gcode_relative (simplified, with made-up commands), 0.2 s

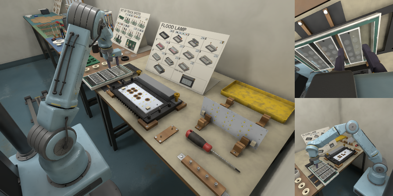R 473 364 66, 4 3 -100, 99 -11 3, 42. Base. Camera 99 -479 499, 48 63 -61, 78 -63 -3

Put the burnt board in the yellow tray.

G91 G1 X-7.7 Y-31.7 Z8.9 A4.5 B-3.3 C-12.1 S20.8
